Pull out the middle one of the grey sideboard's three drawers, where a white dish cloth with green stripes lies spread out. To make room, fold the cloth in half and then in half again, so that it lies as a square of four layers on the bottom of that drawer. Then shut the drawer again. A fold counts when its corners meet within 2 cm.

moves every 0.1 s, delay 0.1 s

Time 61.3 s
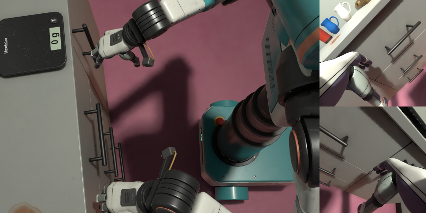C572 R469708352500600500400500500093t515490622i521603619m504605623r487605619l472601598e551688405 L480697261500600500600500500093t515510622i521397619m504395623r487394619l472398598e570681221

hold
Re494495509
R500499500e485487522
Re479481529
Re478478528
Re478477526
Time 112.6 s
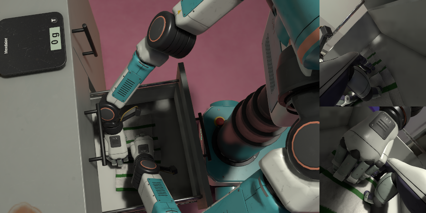C572 R467784303499600500512500401035t515520621i521571623m504571622r487571619l472573608e507678357 L489784304499600501512501401048t515484622i521421623m504421623r487420619l473419607e515675233

R502502501t500504500i500497500m500496500r500496500l500494500
Ri500497500r500496500l500494500
Rt500504500i500497500m500497500r500496500l500495500
Rt500504501i500497500m500497501r500496500l500495500
Ri500496500m500497501r500496500l500496500
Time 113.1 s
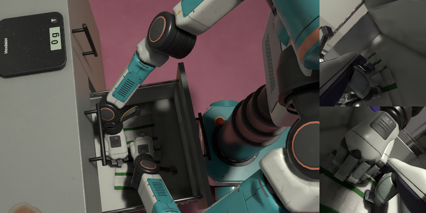C572 R467785303499600500512500401027t515523621i521566623m504565622r487565619l472565608e507678356 L489784304499600501512501401048t515484622i521421623m504421623r487420619l473419607e515675233

Rt501504501i500496500m500496501r500496500l501495500
Rt501506500i500496499m500495500r500496500l501495500
Rt500506500i500496499m500495500r500496500l500495499
Rt500506500m500495500r500496500l500495499
R502502502t500506500i500500501m499495500r500496500
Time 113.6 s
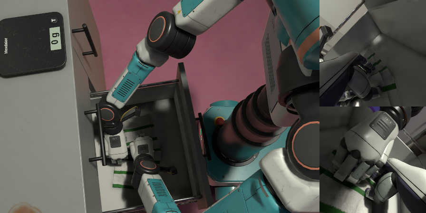C572 R467784303499600500512500401016t515528622i521560622m505558623r487559619l473557607e507678356 L489784304499600501512501401048t515484622i521421623m504421623r487420619l473419607e515675233

Rt500506500m499495500r500496500l500500501
Rt501506500m500495500r500496500
Rt500506500i500498499m500495500r500496500l500499500
Rt501500500i500495499m500495500r500496500l500496499
R503503501i500499500r500496500l500495499
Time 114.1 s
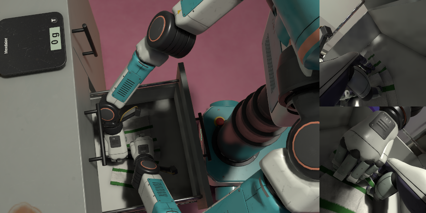C572 R467784303499600500512500401006t514534622i521560622m504552623r487552619l472555607e507678357 L489784304499600501512501401048t515484622i521421623m504421623r487420619l473419607e515675233

R502503502i500501500m501499499r500497500
R502503503i500499500
Ri500496499
Rt500501500i500495499
Ri500495499
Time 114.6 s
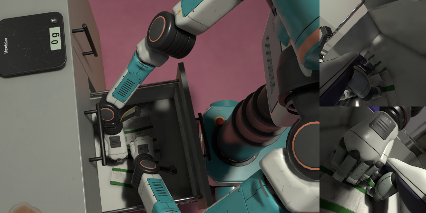C572 R467784303499600500512500401005t515533622i521556622m504551623r487548619l472550606e507678356 L489784304499600501512501401048t515484622i521421623m504421623r487420619l473419607e515675233

Ri500495499
Ri500495499
Rt501509498m500498499
Rt503525490i499489496m500493497
Rt506538479i498482491m501488494
Rt507541475i497479489m501486493
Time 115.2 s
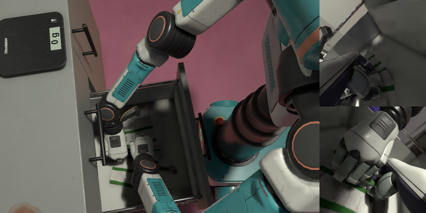C572 R467784303499600500512500401001t515535622i522551620m504551623r487548619l472550606e507678357 L489784304499600501512501401048t515484622i521421623m504421623r487420619l473419607e515675234

Rt507541475i497478489
hold
Rm501486493
Ri498477488
R503503501m501485492
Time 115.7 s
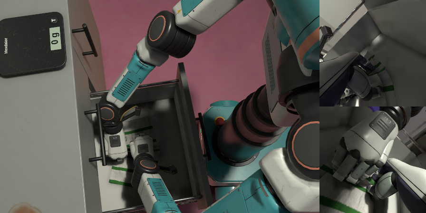C572 R467784303499600499511500401000t515537622i521552620m505551623r487548619l472550606e507678357 L489784304499600501512501401048t515484622i521421623m504421623r487420619l473419607e515675234

Rt506541474
Ri498477488
hold
hold
hold
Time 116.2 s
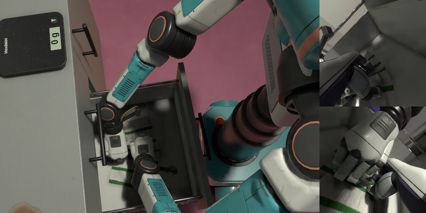C572 R467784303499600499512499401000t515537622i521552620m503550623r487548619l472550606e507678356 L489784304499600501512501401048t515484622i521421623m504421623r487420619l473419607e515675233

hold
hold
hold
hold
hold
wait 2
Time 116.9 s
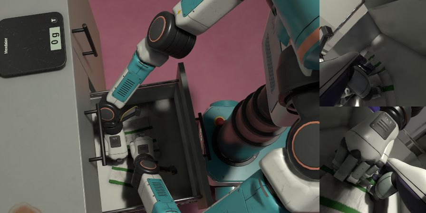C572 R467784303499600499512500401000t515537622i521552620m503550623r487548619l472550606e507678356 L489784304499600501512501401048t515484622i521421623m504421623r487420619l473419607e515675233

hold
hold
hold
hold
L499500502
hold
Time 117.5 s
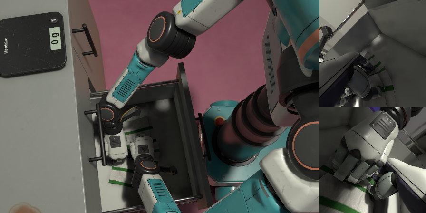C572 R467784303499600500512500401000t515537622i521552620m503550623r487548619l472550606e507678356 L489784304499600501512501401048t515484622i521421623m504421623r487420619l473419607e515675233

hold
L500500500
hold
hold
hold
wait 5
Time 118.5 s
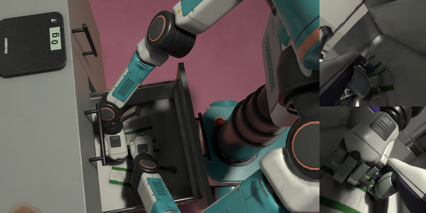C572 R467784303499600499512499401000t515537622i521552620m503550623r487548619l472550606e507678357 L489784304499600501512501401048t515484622i521421623m504421623r487420619l473419607e515675234

hold
R502503502 L502498498500502500500t500501500i500499500m500499500r500499500l500499500
L503498497499504500500
L502501497499504500500m500499500
L501504499500503500500
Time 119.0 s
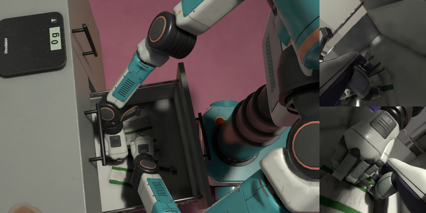C572 R467784303499600499512499401000t515537622i521552620m503550623r487548619l472550606e507678356 L489783304499600500509500400049t515485622i521420623m504421623r487420619l473419606e515674233

L500505500
L500504500t500499500i500495500r500501500
Lt500493500i500498500m500502500r500503500l500503501
Lt500488499i500502500m500504500
L501504500t501482496i500507499m500505499
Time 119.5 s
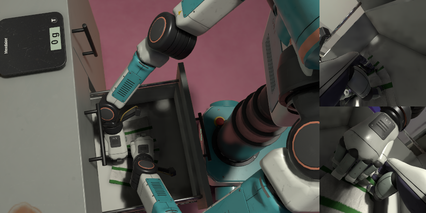C572 R467784303499600499512500401000t515537622i521552620m503550623r487548619l472550606e507678356 L489784303499600500506500400050t516484622i521419624m504420623r487421619l473419607e516676234

Lt501485497i500506500r500501500
Lt501493499i500505500m500505500r500503500l500503500
Lt500500501i500504500m500505500r500506500l500506501
Lt500499501i500506499m500506500r500508500l500507501
Lt500498500i500506499m500506500r500507500l500506500
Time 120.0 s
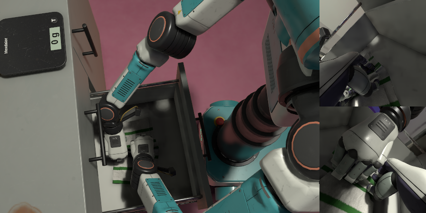C572 R467784303499600499512500401000t515537622i521552620m503550623r487548619l472550606e507678356 L489784304499600501506501400027t516468619i520424623m504427622r487425619l473424607e516676234

Lt500494499i500507499m500505500
Lt501482493i500512498m500508498r500503500l500502500
L500504498t503471485i500519496m500511497l500502500
Lt504474485i500518495m500511497r500503500l500503500
Lt503482490i500515496m500509498r500504500l500504500
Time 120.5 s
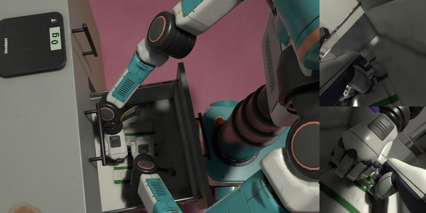C572 R467784303499600499512500401000t515537622i521552620m503550623r487548619l472550606e507678356 L489785304499600501506501400000t517452614i520437621m504438620r487433619l472431608e517676234

Lt503481489i500516495m500508498r500505500l500504500
Lt503480488i500518494m501509497r500505500l500505500
Li499519494m501510497r500504500l500504500
R503502502 Lt503479487i499520494l500503500
Lm500511496r500502500l500502500
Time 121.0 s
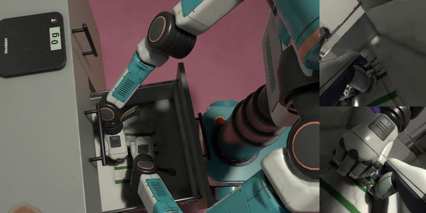C572 R467784303499600500512500401000t515537622i521552620m503550623r487548619l472550606e507678356 L489785304499600501507501400000t517451615i521437622m505440621r487440619l472438608e517676234

Lt503478486i499521493m500511496r500502500l500502500
L502504498t503477486m500511496r500502500l500502500
Lt503477485m501512495
R502503501 Lt504476485i500522493r500501500l500502500
Lr500501500
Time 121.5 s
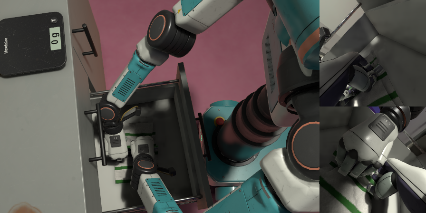C572 R467784303499600499512500401000t515537622i521552620m503550623r487548619l472550606e507678357 L489784304499600501506501400000t517451616i520437622m504441622r487443619l472441608e517676234

Li500523492r500501500
Lt504475484m500513495r500502500l500501500
Li499524492
hold
hold
Lt505474483m501513495r500501500l500501500
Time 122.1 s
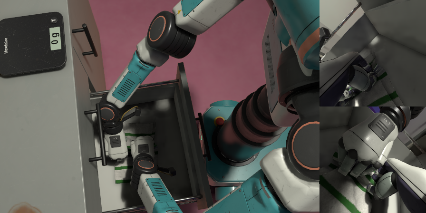C572 R467784303499600499512500401000t515537622i521552620m503550623r487548619l472550606e507678357 L489784304499600501506501400000t516451617i516437622m504443622r487445619l472443608e517676234

hold
hold
Lt505473482i504525492l501501500
hold
Lr500501500
Lt502472481m502512494l500501500
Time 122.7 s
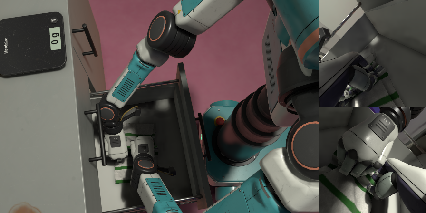C572 R467784303499600499512500401000t515537622i521552620m503550623r487548619l472550606e507678357 L489784304498600501506501400000t519452617i522438623m503445622r487446619l473444607e517676234

R501500502 L502501497i497524491r500502500l500502500
R501491502 L502493497r500501500
R501481503m502485492 L503483501i499525491
R504474507500499500500e483487547 L506475507
R508471511m502484492e482482547 L511472511500499499500t502472481e485481489
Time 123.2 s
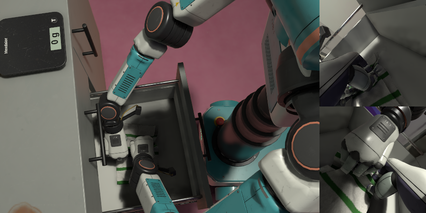C572 R468781303499600500512500401000t515537622i521552620m503551624r487548619l472550606e505677366 L489781304499600500506500400000t519452617i517438622m506446622r487447620l473445607e513673232

R512469517500499500500e484478548 L515470517e512497484
R514467519500498500500e486475544 L516469520500498499500
R509478514i497476487e492483528 L510479512500497500500
R503491506e498494510
Rt507541474e500499502
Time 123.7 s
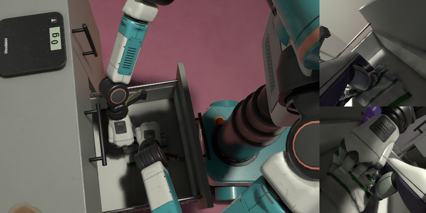C572 R473766310499600500515500401000t515537622i521552620m504551624r487548619l472550606e497667388 L494766311499600500509500400000t521452618i520438623m506445622r487447620l473446607e516670225

L501500500
hold
Rt506541474
hold
R499500500
R501493505499499500500 L502494505
R505481515499498500500i496475487 L505482515500499500500
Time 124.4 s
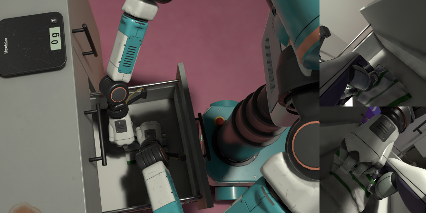C572 R474766311499600500515500401000t516538622i522553621m504551624r487548619l472550606e497667389 L495766311499600500509500400000t521452618i520438623m506445622r487447620l473446607e516670225

R506473523500498500500 L505474524500498500500
R504473526e495476531 L503474527500498500500
R501476527500498500500 L501477528500498500500
R499478528 L499479528
R499486524 L499485524500499500500
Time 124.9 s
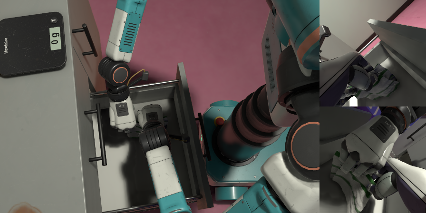C572 R475754322499600499518500402000t516538622i522553621m504551624r487548619l472550606e496657403 L496754323499600500512500401000t521452618i520438623m506445622r487447620l473446607e518673228

R499497516500498499500 L499494518500499500500
R500506504 L500504507500499500500
R500511493 L501510495
R501513485 L501513486
R501511481 L501512481
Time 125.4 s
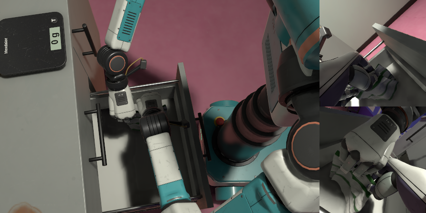C572 R475753327500600499520499402000t516538622i522553620m504551624r487548619l472550606e498657407 L496753330499600499514500401000t521452618i520438623m506445622r487447620l473446607e518676232

R501510480e494506481 L502511479
R502511479 L502511478
R502513478 L501513477
R502516478 L502516478
R501518478500500501500 L502519477
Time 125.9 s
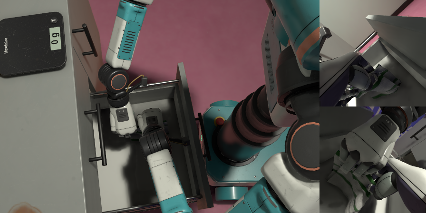C572 R476760316500600499520499402000t516538622i522553620m504551624r487548619l472550606e496662396 L496760318499600500514500401000t521452618i520438623m506445622r487447620l473446607e520673226

R502520478 L502520478
R501520478 L501520478
R501519479 L501520479
R501519481 L501519480
R501519481 L502518481
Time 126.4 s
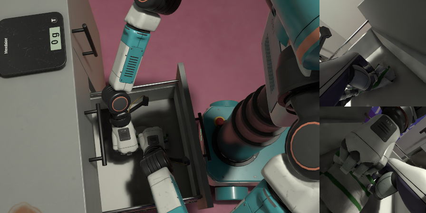C572 R476771304499600499520500402000t516538622i522553621m504551624r487548619l472550606e499671381 L497771306499600500514500401000t521452618i520438623m506445622r487447620l473446607e520671223

R501518482 L502518482
R501516483 L502517483
R501514485 L501515485
R501512487 L501513486
R501508491 L501508490
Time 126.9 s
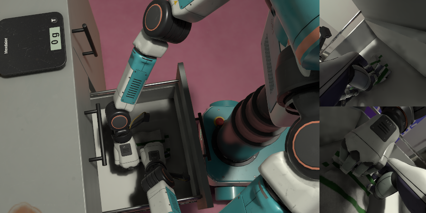C572 R476780295500600499520499402000t516538622i522553621m504551624r487548619l472550606e505678365 L498780297499600500514500401000t521452618i520438623m506445622r487447620l473446607e512668226

L500504495
R500501499
L500500500
R500500500
hold
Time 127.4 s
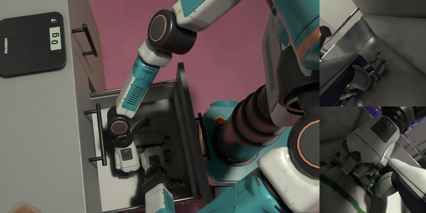C572 R477783292499600499520499402000t516538622i522553621m504551624r487548619l472550606e508679359 L498783294499600500514500401000t521452618i521438623m506445622r487447620l473446607e506665230

hold
hold
L501499500
L502499499
hold
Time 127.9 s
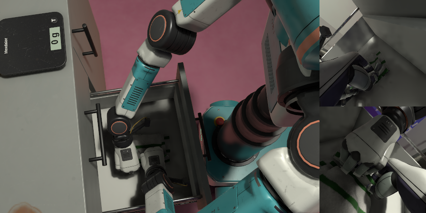C572 R477783292499600499520500402000t516538622i522553621m504551624r487548619l472550606e507679359 L498783294499600500514500401000t521452618i521438623m506445622r487447620l473446607e506665229

hold
hold
R500499499t505537478i497478490m501487493r500502501l500502501 L501500499t500476484i499522492m499509495r500499500l499498500
R500499498t502517491i499495498m500502497r500507501l498510502 L501500497t497495496i500508498m498497499r500492500l498490501
R500499497t500492499i499515502m499519500r500523501l499521502 L501499496499500500500t495519503i501491500m498484500r500483500l499484501
R501499496t499482500i499518502m498518498r500521500l499522501 L501499496498500500500t496528505i503488501m499480501r500479500l501485500
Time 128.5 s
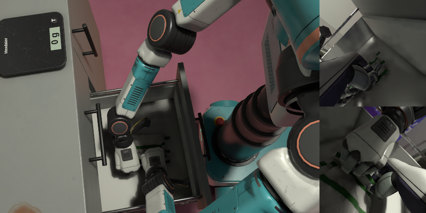C572 R477782292499600499520500402000t516538622i522553621m506553624r487551620l471553607e507679359 L498783293499600500514500401000t519452617i518437623m505445622r487444620l472442608e506665229

R502497494t499477501i499522501m499519499r501514499l502516499 L502498495497499500500t496529504i502487500m500484500r500487499l501490500
R502496493t499486501i500512501m500509499r501508499l501508499 L502497492496499500500t499515502i501494500m500493500r500494499l501492499
R502495493t500496501i500505501l502504499 L502497487495500499500t500504500
R501493493l501502500 L500497488494501499500
R500490495t500501500i500499500 L501495488495500500500t500499500
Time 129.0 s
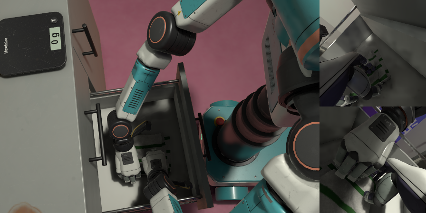C572 R478781289499600499520500402041t515519622i521576623m504575623r488574620l472577607e507678358 L499782289500600493514493401041t515481622i521425623m504425623r487425619l472424607e518668221

R500486496 L502492488497500500500
R500481499 L502484490500500500500
R499477502500501500500 L502477495503499501500
R497478509500507499500 L505475498502497502500
R494482516500514498500 L507475500500494502500
